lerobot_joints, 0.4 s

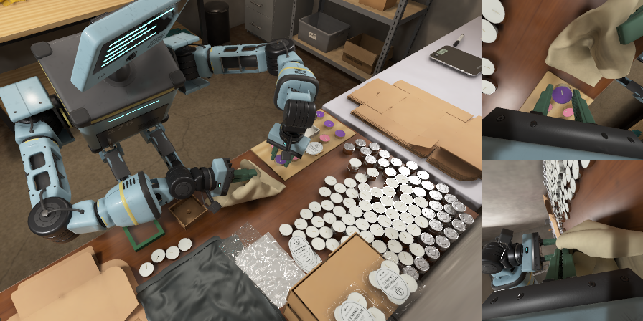R joints 116 15 -84 95 -120 19 -71, 569 176 106, 29 92 -25, -8 -24 -97, 3. L joints 142 46 -98 85 107 -99 -25, 564 294 84, -17 -4 -98, -89 -42 17, 36. Torso joints 226. Base. Camera 988 -159 789, -53 38 -76, 60 80 -2
{"right_j1.pos": 115.6, "right_j2.pos": 15.3, "right_j3.pos": -84.1, "right_j4.pos": 94.8, "right_j5.pos": -120.3, "right_j6.pos": 19.0, "right_j7.pos": -70.5, "right_grip.pos": 3, "left_j1.pos": 141.8, "left_j2.pos": 46.2, "left_j3.pos": -98.2, "left_j4.pos": 85.4, "left_j5.pos": 107.4, "left_j6.pos": -98.9, "left_j7.pos": -25.1, "left_grip.pos": 33, "t1.pos": 226.1, "forward.pos": 0.0, "left.pos": 0.0, "turn_left.pos": 0.0}

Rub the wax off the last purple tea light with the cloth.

{"right_j1.pos": 115.5, "right_j2.pos": 15.3, "right_j3.pos": -84.2, "right_j4.pos": 94.8, "right_j5.pos": -120.3, "right_j6.pos": 18.9, "right_j7.pos": -70.6, "right_grip.pos": 4, "left_j1.pos": 142.8, "left_j2.pos": 44.4, "left_j3.pos": -99.9, "left_j4.pos": 81.0, "left_j5.pos": 112.2, "left_j6.pos": -96.5, "left_j7.pos": 17.1, "left_grip.pos": 29, "t1.pos": 226.9, "forward.pos": 0.0, "left.pos": 0.0, "turn_left.pos": 0.0}
